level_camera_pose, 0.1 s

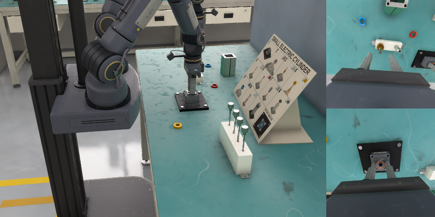R 108 618 1294, 0 100 0, -14 0 99, 28. L 144 527 1588, 0 100 0, 14 0 -99, 49. Base. Camera 680, -1 48 88, 100 1 0
R527655573500600500486500599028 L536632647500600500514500401049 B500500500

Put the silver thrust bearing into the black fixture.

R527655574500600500486500599000 L536634647
